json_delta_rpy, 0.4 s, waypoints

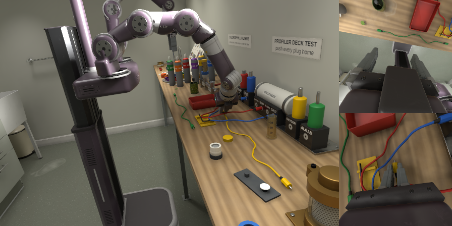R 517 -152 887, 4 60 -80, 100 -8 -1, 14. L 362 200 1169, 0 0 -100, 0 -100 0, 94. Base. Camera 187 -1103 1293, 7 93 -36, 98 -13 -13

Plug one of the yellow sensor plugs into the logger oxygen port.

{"right": {"position": {"x": -0.6, "y": -5.2, "z": 17.6}, "grip": 0.00}, "left": {"position": {"x": 0.0, "y": 0.1, "z": 0.0}, "rotation": {"roll": 0.0, "pitch": -0.1, "yaw": 0.0}}}
